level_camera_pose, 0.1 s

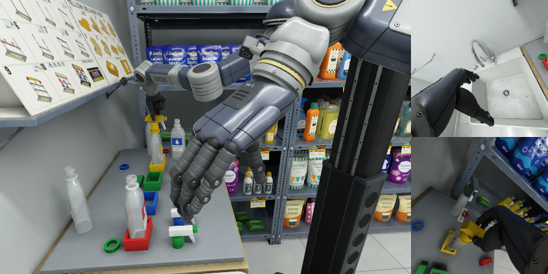R -238 276 984, -1 100 1, 6 -1 100, 19, tips 14 28 124, 23 62 124, 4 61 124, -10 43 56, -22 42 51. L 22 164 246, 0 100 0, 91 0 41, 96, tips 15 12 123, 21 -106 124, 4 -106 125, -13 -107 122, -28 -104 102. Base. Camera 563, 0 36 93, 100 1 0
R440569496499600501506499600019t500500500i500500500m500500500r500500500l500500500 L505541312500600500591500541096t500500500i500500500m500500500r500500500l500500500 B500500500

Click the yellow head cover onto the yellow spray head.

R440571496500600500506501600004t505536485i498484494m501482493
